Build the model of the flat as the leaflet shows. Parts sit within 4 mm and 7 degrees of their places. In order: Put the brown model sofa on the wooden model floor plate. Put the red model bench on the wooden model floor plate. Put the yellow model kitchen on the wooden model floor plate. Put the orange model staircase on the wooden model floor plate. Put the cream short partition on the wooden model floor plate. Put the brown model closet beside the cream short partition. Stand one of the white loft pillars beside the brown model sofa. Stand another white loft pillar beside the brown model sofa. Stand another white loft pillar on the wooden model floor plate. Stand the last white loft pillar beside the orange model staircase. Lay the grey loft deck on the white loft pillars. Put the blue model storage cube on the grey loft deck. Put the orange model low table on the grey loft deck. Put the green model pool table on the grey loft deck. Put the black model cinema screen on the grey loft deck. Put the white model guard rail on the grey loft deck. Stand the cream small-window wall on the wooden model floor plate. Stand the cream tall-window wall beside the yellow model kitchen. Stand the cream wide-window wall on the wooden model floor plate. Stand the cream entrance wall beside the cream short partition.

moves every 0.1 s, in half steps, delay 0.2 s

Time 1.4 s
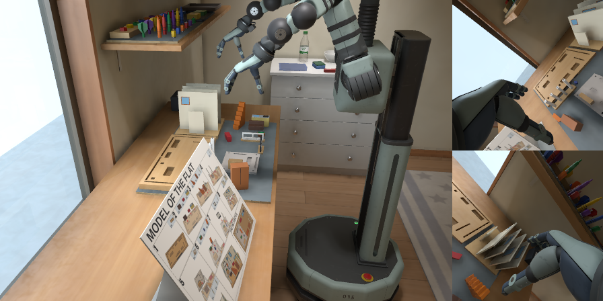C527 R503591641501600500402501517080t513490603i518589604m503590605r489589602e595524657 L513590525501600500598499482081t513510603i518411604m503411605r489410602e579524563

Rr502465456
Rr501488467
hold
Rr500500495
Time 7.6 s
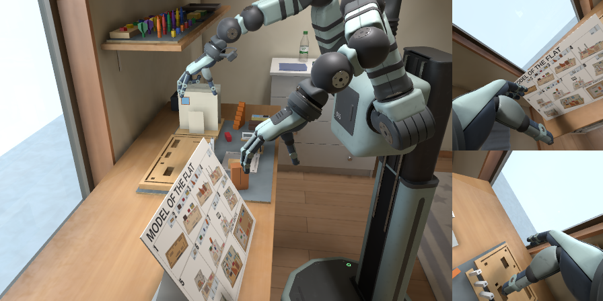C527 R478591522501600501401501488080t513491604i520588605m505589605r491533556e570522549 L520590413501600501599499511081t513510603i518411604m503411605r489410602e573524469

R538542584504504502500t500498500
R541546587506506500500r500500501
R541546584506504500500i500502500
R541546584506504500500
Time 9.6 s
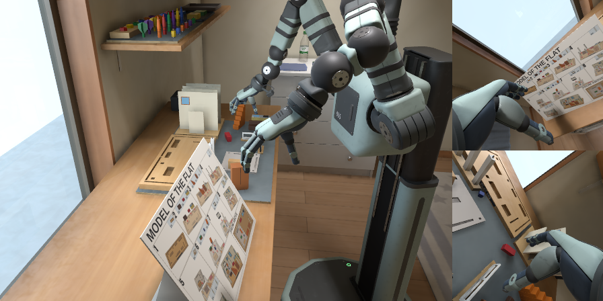C527 R518641612501598519400500505080t513493604i520587605m505587605r491534556e559530591 L520590414501600501599499511081t513510603i518411604m503411605r489410602e573524469

R541548581504506499500
R539546575504504499500
R533544566506504500500
R525538550
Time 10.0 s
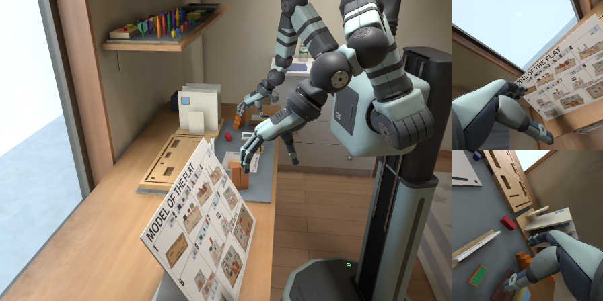C527 R526652630503597523400501509080t513493604i520587605m505587605r491534556e560540608 L520590414501600501599499511081t513510603i518411604m503411605r489410602e573524469

R518528532
R509512513
R504502502
hold
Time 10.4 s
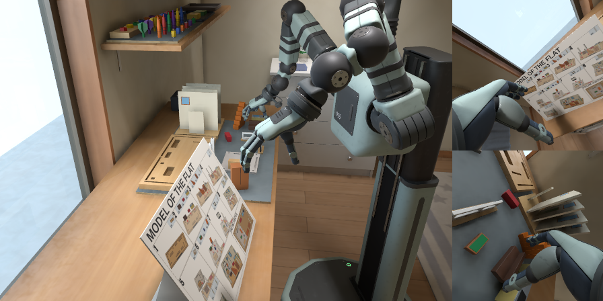C527 R531660640503597525401500511080t513493604i520587605m505587605r491534556e561546615 L520590414501600501599499511081t513510603i518411604m503411605r489410602e573524468

hold
hold
hold
R503496497
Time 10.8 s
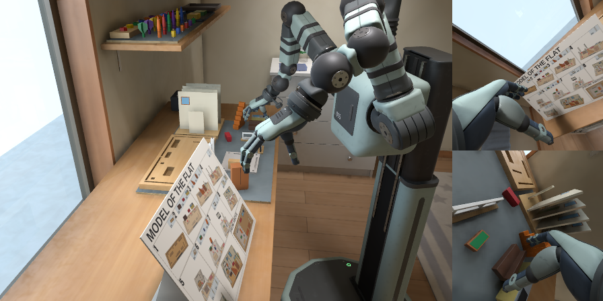C527 R531660640503597525401500511080t513493604i520587605m505587605r491534556e561546615 L520590414501600501599499511081t513510603i518411604m503411605r489410602e573524468

hold
hold
hold
R500512500500502500500
R498528501
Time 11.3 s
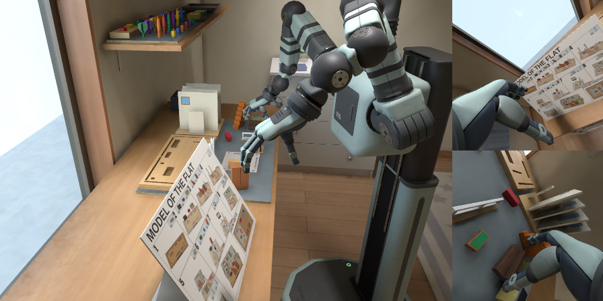C527 R531659640503597525401500511080t513493604i520587605m505587605r491534556e561546615 L520590414501600501599499511081t513510603i518411604m503411605r489410602e573524469

R498530501
R500524500
R502520499
R504516499503500500500t500502500i500499500m500498500
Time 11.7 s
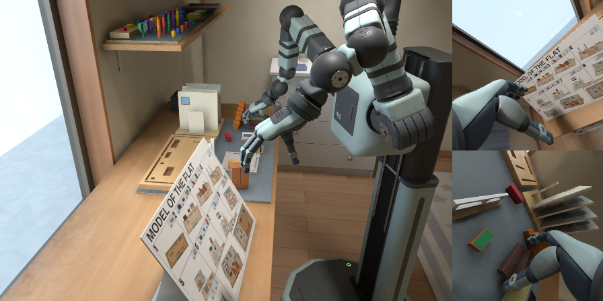C527 R530665641503597525401500511080t513493604i520587605m505587605r491534556e560551619 L520590414501600500599499511081t513510603i518411604m503411605r489410602e573524469

R503510497t500503501m500499500
R502506499500500500500t500507501i500498500m500497500r500500499
Rt500501500m500499500r500500499
Rt500501500m500499500
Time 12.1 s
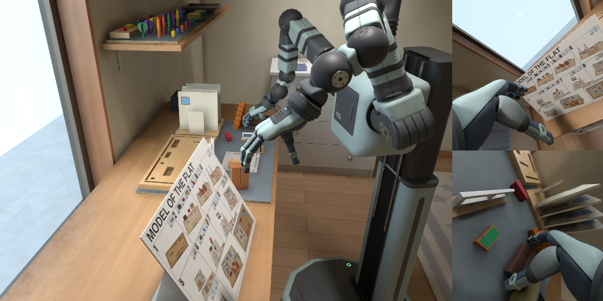C527 R530668641503597526401500511077t513496605i520585605m505586605r491534556e560554620 L520590414501600501599499511081t513510603i518411604m503411605r489410602e573524468

Rt500505501i500496501m500497500r500500499
Rt500511501i500494501m500494500r500500497
Rt500501499i500498500m500498500r500500501
Rt500495499i500502499m500496500
Rt500497500m500499500
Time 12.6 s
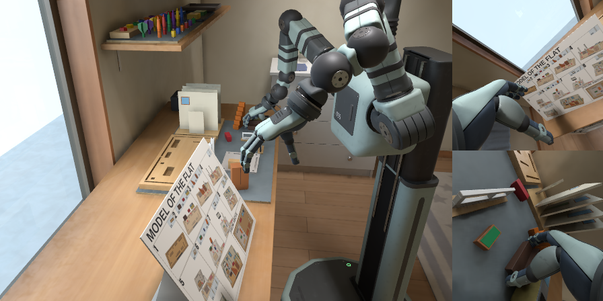C527 R531669641503597526401500512066t513502606i520581606m505581605r491534553e560554620 L520590414501600501599499511081t513510603i518411604m503411605r489410602e573524468

Rt500505500i500497500m500496500r500500499
Rt500511501i500494501m500494500r500500497
Rt500500499i500497500m500497500r500500501
Ri500501500m500499500r500500501
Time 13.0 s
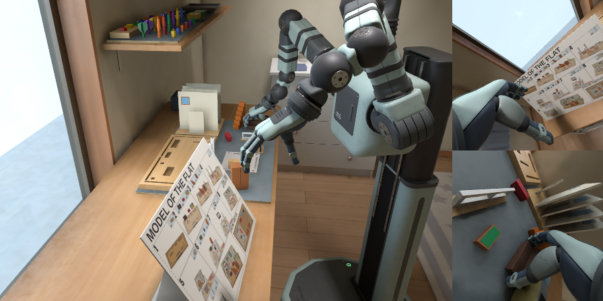C527 R531669641503597526401500512066t513501605i520580605m505579605r491534555e560554620 L520590414501600501599499511081t513510603i518411604m503411605r489410602e573524469

Rt500504500i500499500m500498500
Rt500510501i500496501m500496500r500500498
Rt500512501i500494501m500495500
Rr500500497
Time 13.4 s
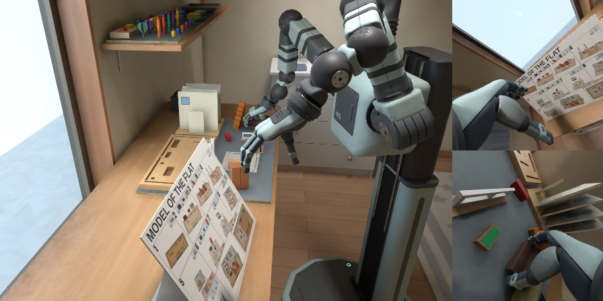C527 R530669641503597526401500512066t513501605i520579606m505578605r491534555e560554620 L520590414501600500599499511081t513510603i518411604m503411605r489410602e573524469

Rt500511500i500494500m500493499
Rr500500498
Rm500494500r500500498
hold
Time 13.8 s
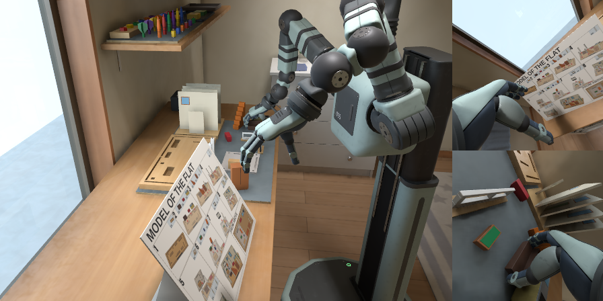C527 R531669641503597526401500512064t513501605i520578606m505577605r491534552e560554620 L520590414501600501599499511081t513510603i518411604m503411605r489410602e573524469

Ri499496500r500500498
R502494499
R500488497r500501498
R490480488500492500500
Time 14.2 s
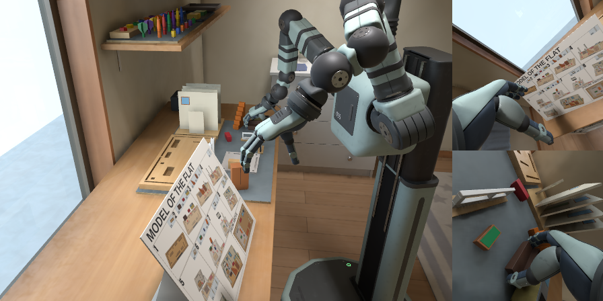C527 R530668641503597526401500512064t513502605i520578605m505578605r491534549e560554620 L520590414501600500599499511081t513510603i518411604m503411605r489410602e573524469

R476476473500484500500
R457472453498472501500
R441472438498464501500i500495501r500501499
R431474430498458501500
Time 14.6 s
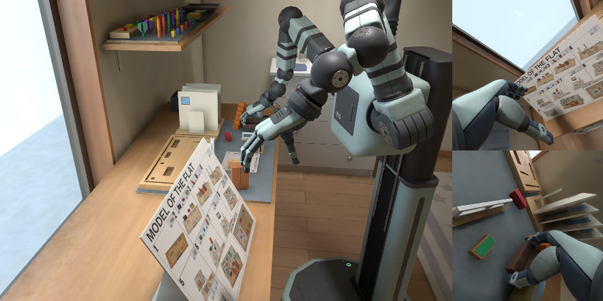C527 R525664635500597525400500500064t513502605i519578605m505578605r491535548e559550617 L520590414501600500599499511081t513510603i518411604m503411605r489410602e573524468

R429478427498456501500
R427480425498456501500
R429480427500456500500
R430480428500456500500
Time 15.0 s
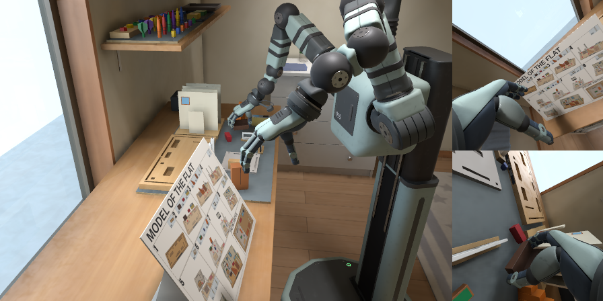C527 R509659619492597523405500468064t513502605i520578606m505578605r491536547e553547610 L520590414501600500599499511081t513510603i518411604m503411605r489410602e573524469

R432482427498458501500
R430488423497458500500
R435494422497462500500
R438496419498464501500
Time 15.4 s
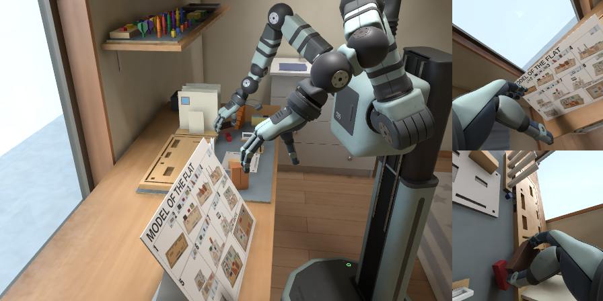C527 R493657603486597518421500439064t513502605i520578606m505578605r491536547e546548603 L520590414501600500599499511081t513510603i518411604m503411605r489410602e573524469

R438498416498466501500
R440500415498468501500
R441502416500470500500
R441502414500470500500
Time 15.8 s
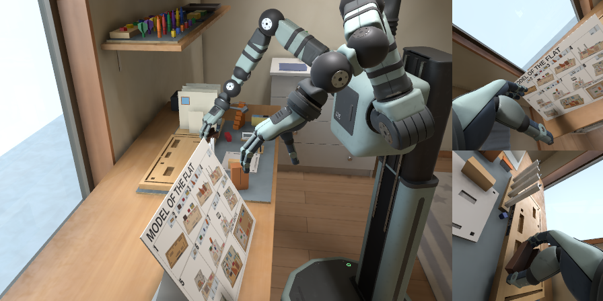C527 R479657585481597513439499421064t513502605i520578606m505578605r491536547e538552595 L520590414501600500599499511081t513510603i518411604m503411605r489410602e573524469

R441502414497470500500
R441502416497470500500
R441504416500472500500
R440506415500472500500
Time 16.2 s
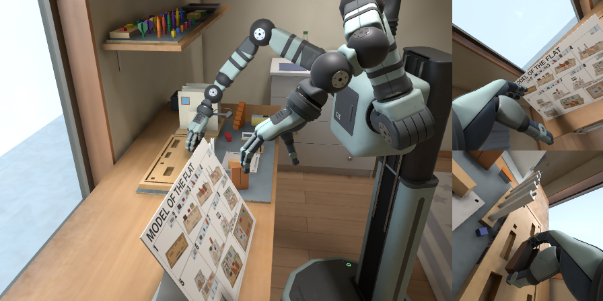C527 R466658566480598507459498409064t513502605i520578606m505578605r491536547e529560586 L520590414501600501599499511081t513510603i518411604m503411605r489410602e573524469

R441506416500472500500
R446508422498474501500
R451510428498476501500
R463512448500482500500
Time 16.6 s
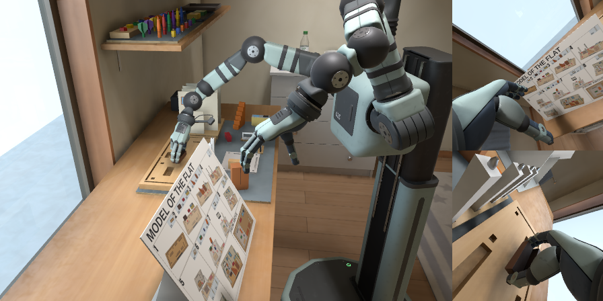C527 R453660547480598503478498402064t513502605i520578606m505578605r491536547e522575577 L520590413501600501599499511081t513510603i518411604m503411605r489410602e573524469

R476510466500488500500
R488504484
R499500496
Rt501511500r500501500
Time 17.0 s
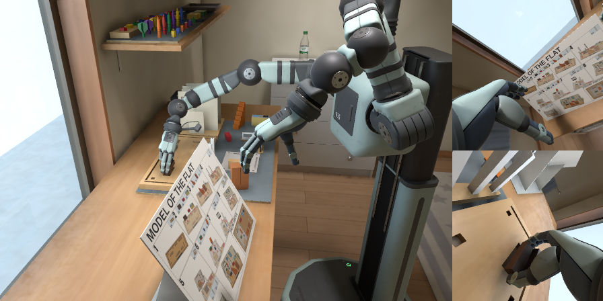C527 R446663539480598500488498401064t513502605i520578606m505578605r491536547e520590574 L520590414501600501599499511081t513510603i518411604m503411605r489410602e573524469

hold
hold
hold
hold
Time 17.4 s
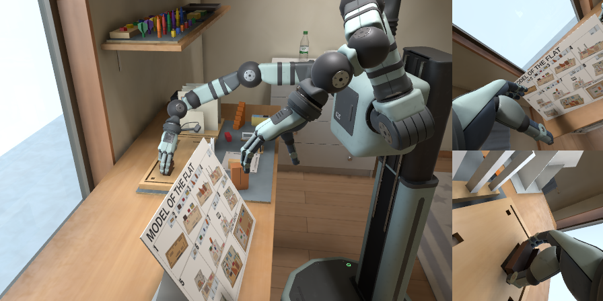C527 R446663539480598500488498401064t513502605i520578606m505578605r491537547e520590573 L520590414501600501599499511081t513510603i518411604m503411605r489410602e573524469

R506496500
hold
hold
hold
R507500499498498504500
